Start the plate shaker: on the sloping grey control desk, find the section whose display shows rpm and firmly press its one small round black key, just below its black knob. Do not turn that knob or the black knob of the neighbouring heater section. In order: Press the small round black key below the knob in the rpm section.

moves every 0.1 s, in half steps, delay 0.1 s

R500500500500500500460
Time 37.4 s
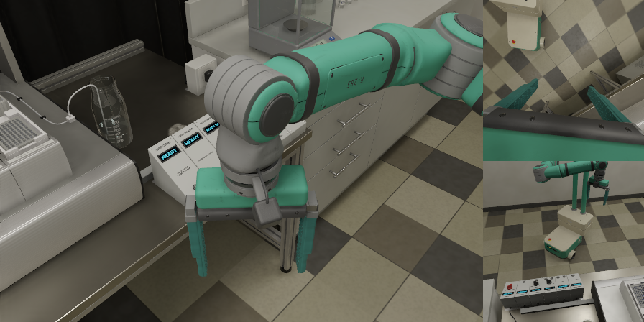C541 R502629342500600500400500496128e578576398

R503502517502498501460
R506508543505494503460
R512514572507490503460
R516516594509488504460
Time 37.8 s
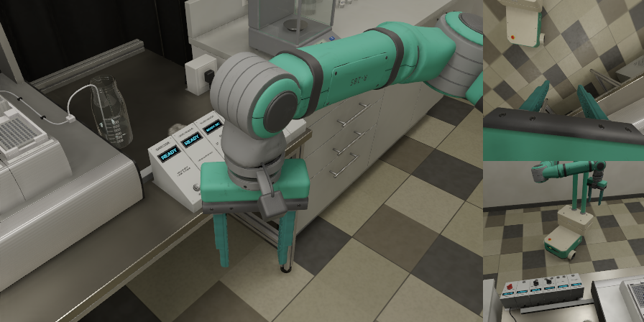C541 R503630348499600502400499493059e581576400

R517518605513488506460
R517520605513486506468
R517520605514486504500
R516520607514486504500
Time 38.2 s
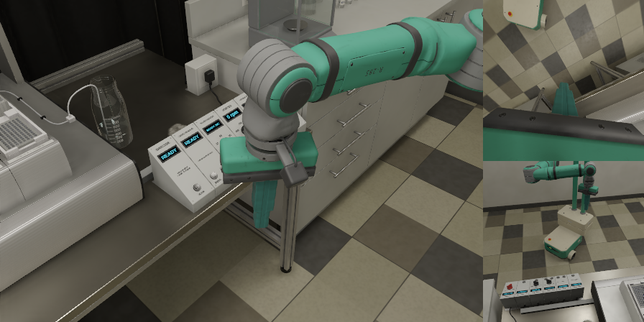C541 R506635373494599511402496482000e596579409

R514520606513486506500
R514522606513488506500e556520522
R513522603513488506500e554522521
R513524603513486506500e554520517
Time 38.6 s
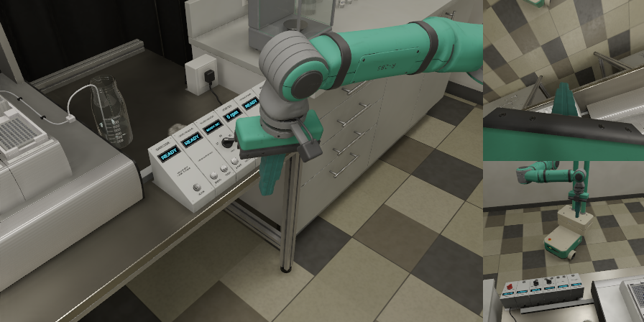C541 R509640394489598518404494473000e606582413

R514522606513486506500e553516514
R512524605514486504500e551518513
R512524605513486506500e548520511
R511526604513486506500e546522511
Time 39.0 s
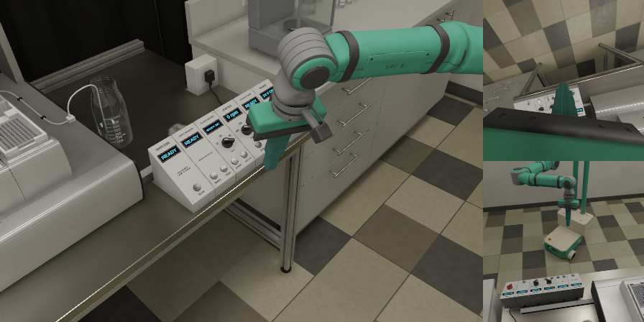C541 R511645417483595525408493462000e617586416

R511526604514488507500e542524509
R510528602514488507500
R509530604513486506500
R507530603513486506500
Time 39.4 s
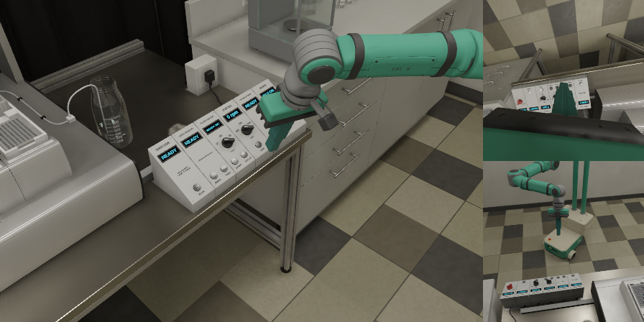C541 R513651439476592532412493452000e626591418

R506534600513486506500
R504534599513486506500
R504536599514486507500e517540501
R502540598514486507500
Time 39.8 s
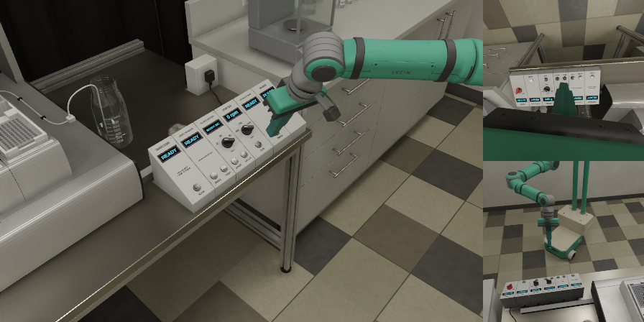C541 R514658462469588536418495442000e632597419

R499544597512488508500
R495546595512488508500
R491550589513486506500
R488554581513488506500
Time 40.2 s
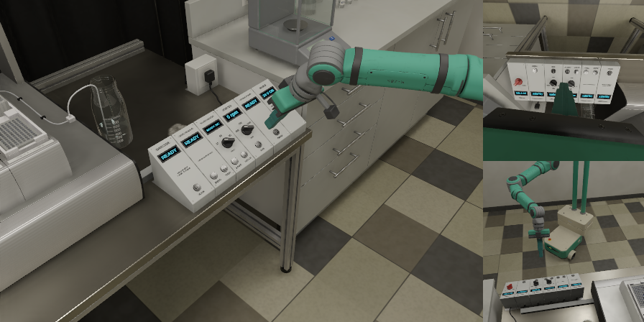C541 R514670485460582540426497433000e631608419

R485556566513490506500
R482552551511490505500
R480542537509492504500
R484532519506496505500
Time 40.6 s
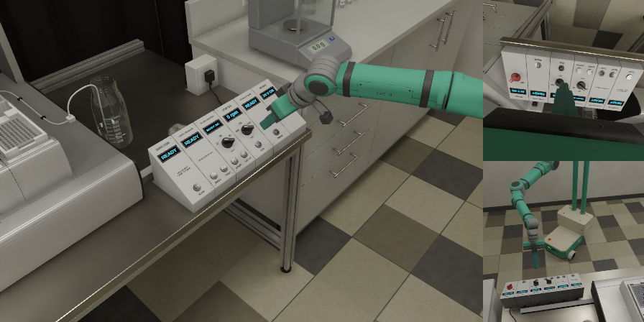C541 R511681497454578543431500427000e626616417

R489520508503498504500
R490508502502498501500
R492500498
hold
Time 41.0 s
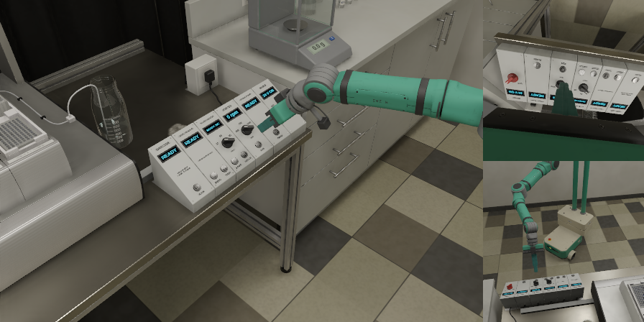C541 R509684498453577543432500426000e624618417

hold
R504500502
R505506504
R506528511
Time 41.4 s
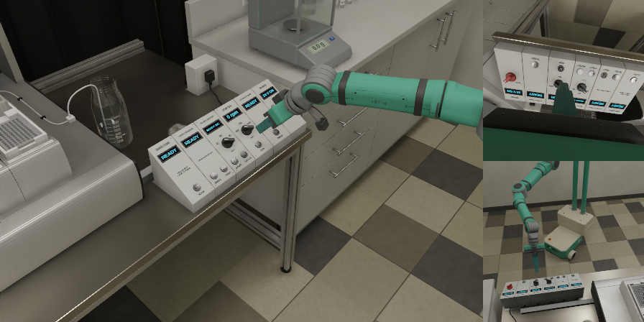C541 R509684498453577544432500427000e624617417

R503552517
R497560521
R493556519
R490542513500500500500
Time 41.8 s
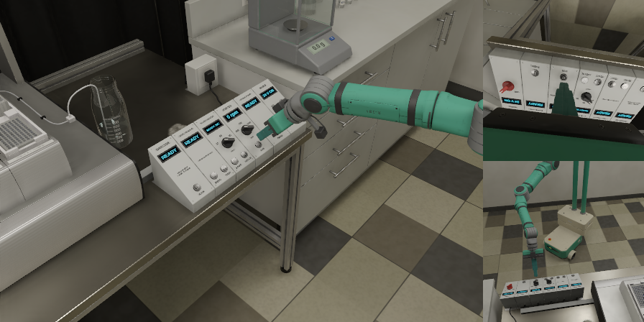C541 R509695502453577543432500426000e621622415

R493528510
R493514506
R496508505
R496506503
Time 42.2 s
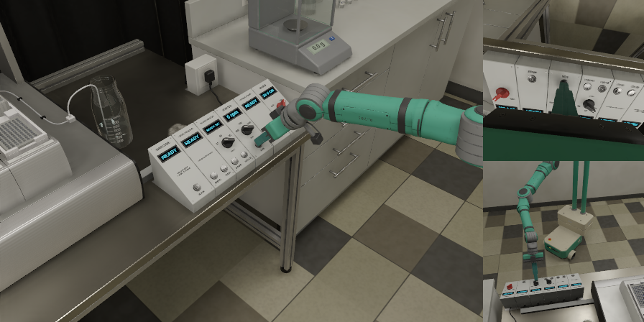C541 R507700504453577543432500427000e615626413

R496506503
R498506504
hold
R504494497
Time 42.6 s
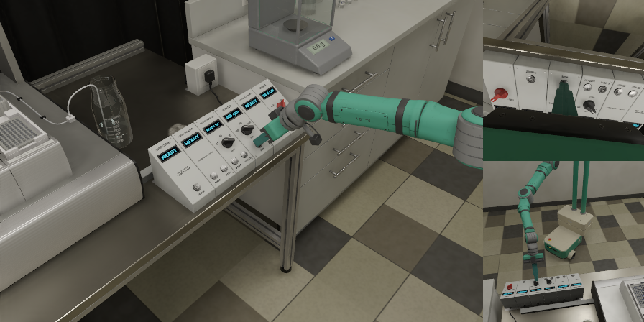C541 R507701504453577543432500426000e613626413

R511480492
R518462486e541488511
R517458484
R511472490
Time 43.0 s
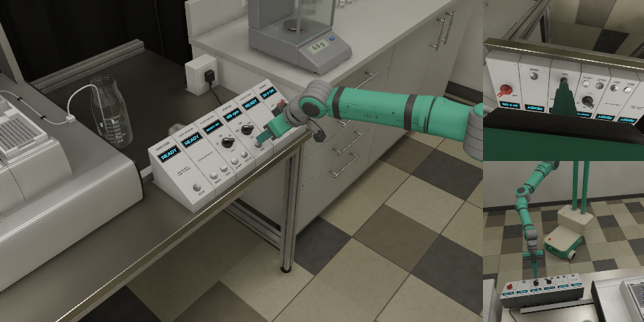C541 R510694501453577544432500427000e621624415

hold
hold
hold
R500500500
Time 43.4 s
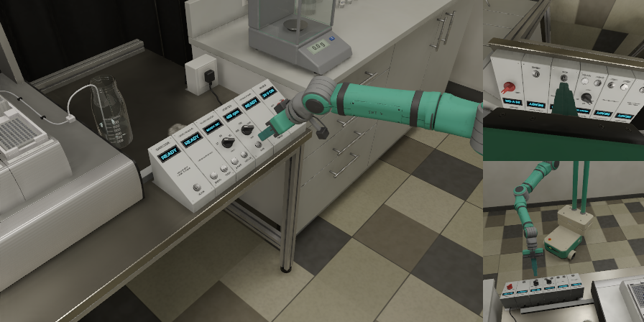C541 R510693501453577544432500427000e622623415

hold
R500498500500500500540
R504486495500500500540
R512468488500500500540
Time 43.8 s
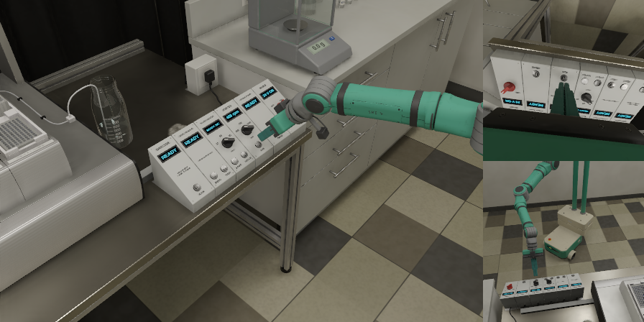C541 R510692501453577544432500427033e623623416

R523448480500500500540
R528432473500500500540
R531426472500500500540
R532426471498500499540
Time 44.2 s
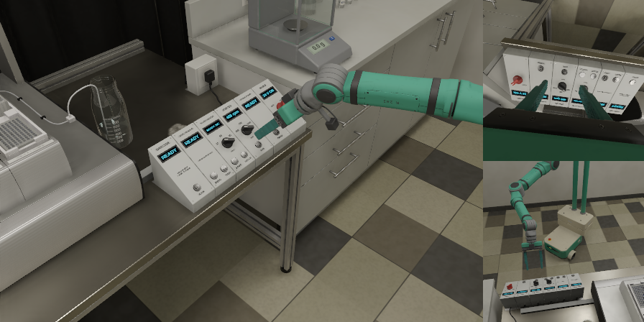C541 R515680496453576544432500427095e631618417

R527438475498500499519
R520454481
R510472489
hold
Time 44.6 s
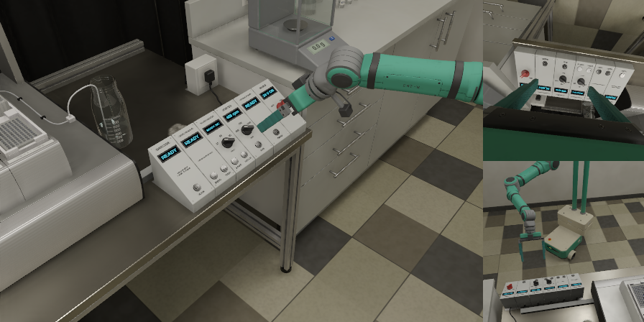C541 R521668491453577544432500427128e641610419

hold
hold
hold
hold
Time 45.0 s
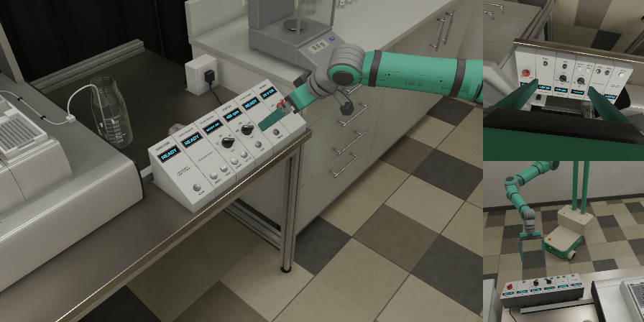C541 R521668491453577544432500427128e641609419

hold
hold
hold
hold
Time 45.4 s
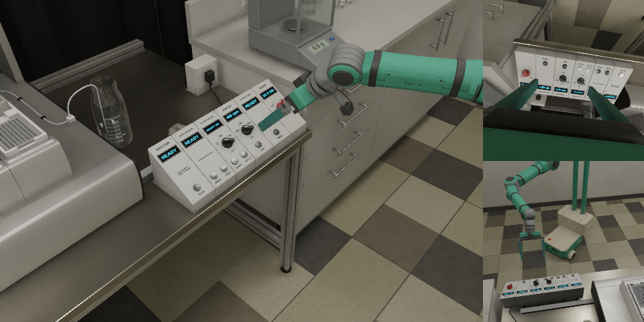C541 R521668491453577544432500427128e641609419

hold
hold
hold
hold
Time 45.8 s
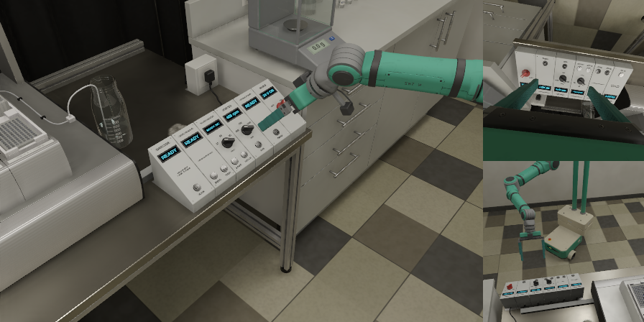C541 R521668491453577544432500427128e641609419

hold
hold
hold
hold
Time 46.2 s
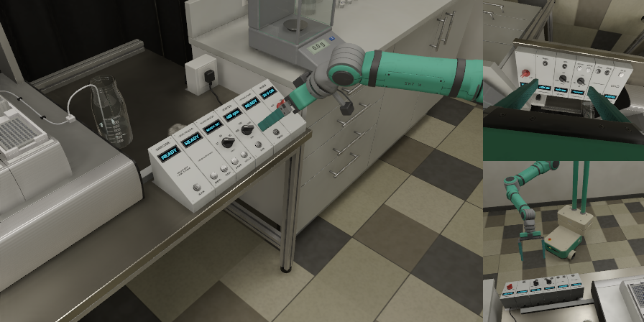C541 R521668491453577544432500427128e641609419

done
